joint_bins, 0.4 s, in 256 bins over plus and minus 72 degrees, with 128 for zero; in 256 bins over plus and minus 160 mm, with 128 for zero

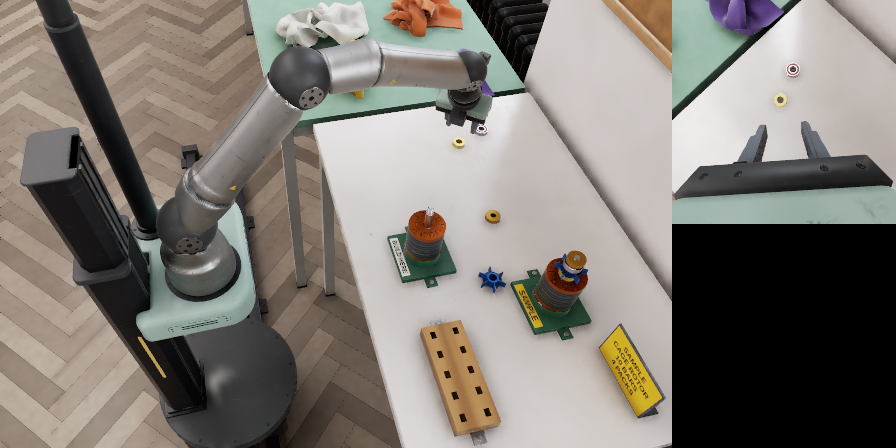R joints -1 34 13 79 10 50 135, 677 160 127, 25 31 -92, 77 -64 0, 48. Torso joints 440. Base. Camera 176 -701 976, 14 60 -79, 97 -23 0

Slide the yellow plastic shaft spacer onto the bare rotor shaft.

123 143 130 125 132 107 127 111 128 128 128 128
